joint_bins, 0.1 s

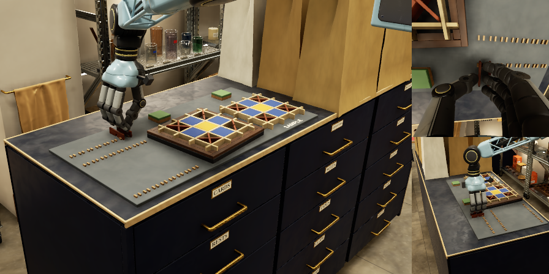R joints -46 101 -72 69 101 72 -114, 836 210 51, 1 11 -99, 5 99 11, 7, tips 0 -16 176, 30 13 178, 0 14 178, -30 14 178. Torso joints 864. Base. Camera -117 997 574, 58 -70 -42, -76 -65 2

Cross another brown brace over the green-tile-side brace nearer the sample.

128 128 128 128 128 127 128 13 128 128 128 128 128 128 128 128 128 128 128 128 128 128 128 128
